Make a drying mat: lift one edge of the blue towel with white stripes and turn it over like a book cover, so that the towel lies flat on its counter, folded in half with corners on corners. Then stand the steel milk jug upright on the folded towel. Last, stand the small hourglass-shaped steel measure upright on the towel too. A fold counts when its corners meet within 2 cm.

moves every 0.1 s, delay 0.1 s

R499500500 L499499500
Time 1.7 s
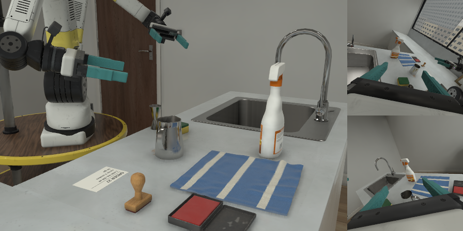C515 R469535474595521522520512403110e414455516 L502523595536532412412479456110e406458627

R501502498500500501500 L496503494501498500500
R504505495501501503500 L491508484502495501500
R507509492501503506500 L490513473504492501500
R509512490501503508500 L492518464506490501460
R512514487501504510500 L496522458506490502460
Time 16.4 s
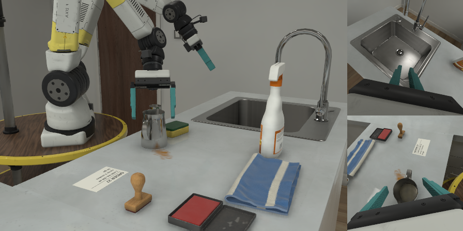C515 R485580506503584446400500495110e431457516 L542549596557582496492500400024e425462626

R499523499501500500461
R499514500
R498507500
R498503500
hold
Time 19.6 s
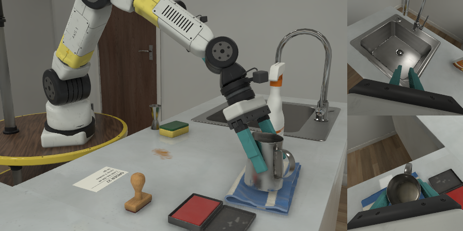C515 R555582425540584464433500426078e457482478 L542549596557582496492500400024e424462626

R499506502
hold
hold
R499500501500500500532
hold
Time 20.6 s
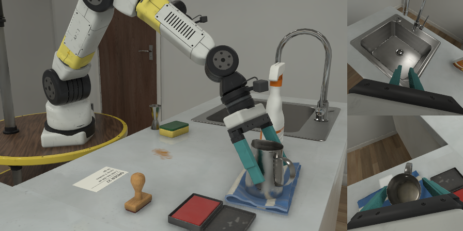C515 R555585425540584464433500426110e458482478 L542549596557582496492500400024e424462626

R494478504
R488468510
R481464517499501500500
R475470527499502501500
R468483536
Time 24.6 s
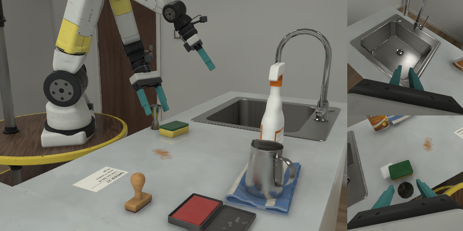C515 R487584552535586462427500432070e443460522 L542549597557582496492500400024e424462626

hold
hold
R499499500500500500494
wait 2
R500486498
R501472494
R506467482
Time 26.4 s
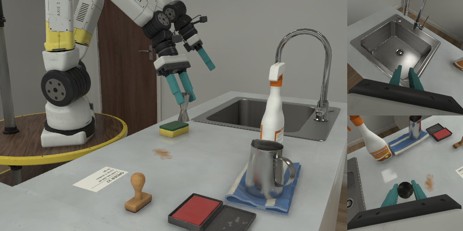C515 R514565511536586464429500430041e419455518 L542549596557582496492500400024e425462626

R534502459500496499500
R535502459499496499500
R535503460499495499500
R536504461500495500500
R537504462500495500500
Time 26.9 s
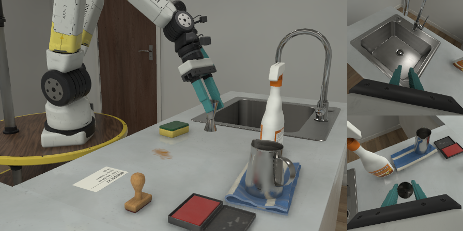C515 R535566485539586467435500424041e436460508 L542549596557582496492500400024e424462626

R537505462500494499500e530516473
R537505463500494499500
R538506464500494499500
R540508466500494499500
R539512468499494499500
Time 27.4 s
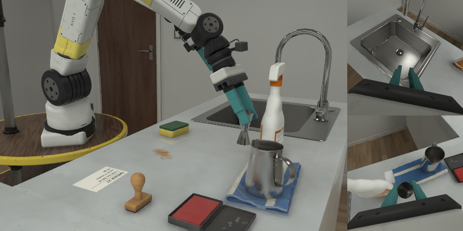C515 R554568466542586471443500418041e448467496 L542549596557582496492500400024e424462626

R535516472499494500500
R524520483500495500500
R511523493500497499500
R503519500
R500513502
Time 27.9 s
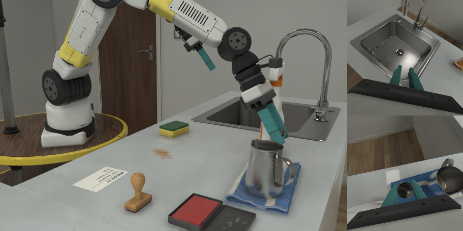C515 R569579453545586474451500413041e461480484 L542549596557582496492500400024e424462626

R499507502
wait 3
R499499501
hold
R499499502
hold
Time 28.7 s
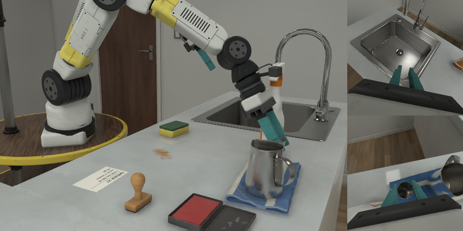C515 R570581453545586474451500413041e462481484 L542549596557582496492500400024e424462626

hold
hold
R499499501500500500531
hold
hold
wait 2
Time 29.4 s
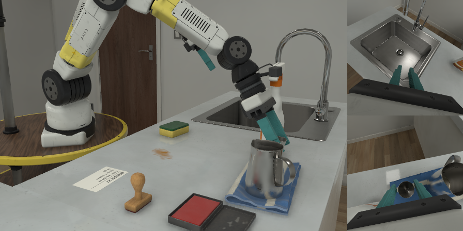C515 R570582453545586474451500413072e462481484 L542549596557582496492500400024e424462626

hold
R497492501
R495482503
R490472503500498498500
R484466503500495495500
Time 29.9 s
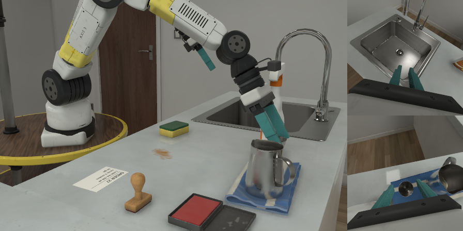C515 R569577454546585475451500413072e460480485 L542549596557582496492500400024e424462626

R476463500500495493500
R470464499500498494500
R467467498499502497500
R466471498499507501500
R470475498499509503500
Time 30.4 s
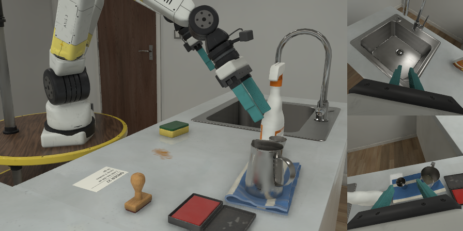C515 R552557453552581473451502413072e439465493 L542549596557582496492500400024e425462627

R477480499499508502500
R485488499500505502500
R493495500
R498498500
hold
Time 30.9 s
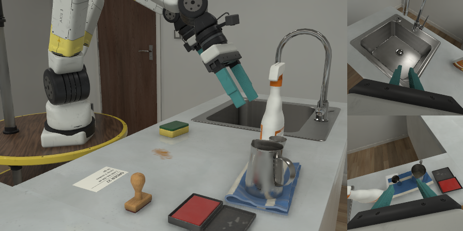C515 R546551453548582469445501417072e435462498 L542549596557582496492500400024e425462626

hold
hold
hold
hold
hold
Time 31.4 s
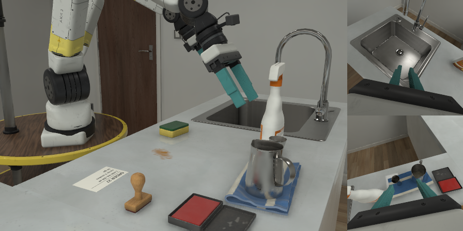C515 R546551453548582469445501417072e435462498 L542549596557582496492500400024e425462626

hold
hold
hold
hold
hold
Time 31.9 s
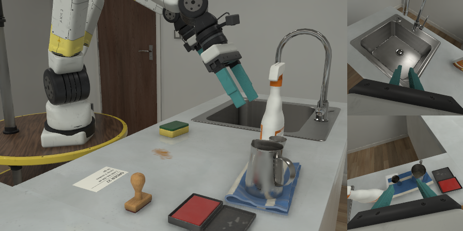C515 R546551453548582469445501417072e435462498 L542549596557582496492500400024e425462626

done
